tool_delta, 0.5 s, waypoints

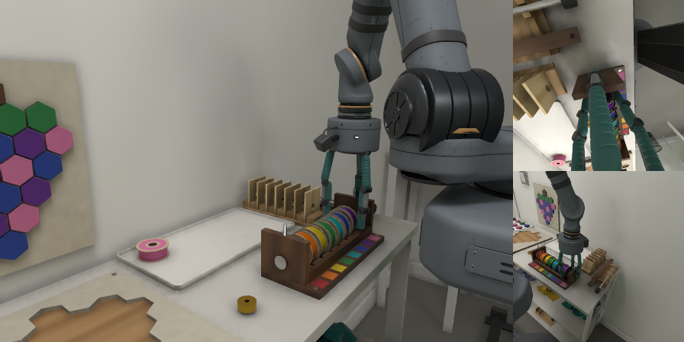R 189 259 702, 0 100 0, 99 0 -15, 67. Base. Camera 308, 0 23 97, 100 0 0

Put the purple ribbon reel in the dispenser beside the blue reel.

R500500503500501500497
